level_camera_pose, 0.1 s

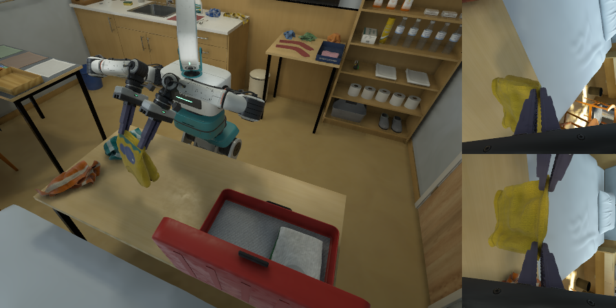R -413 638 795, -22 73 -65, -50 -66 -56, 7. L -314 637 712, -44 76 -49, -50 -66 -57, 7. Base. Camera 968, 2 69 73, 100 -3 0
R397659449478573435450434444007 L421659428456576451450434443007 B500500500

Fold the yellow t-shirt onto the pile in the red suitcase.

R394659449477572434456432441005 L420659430455573449456432442006
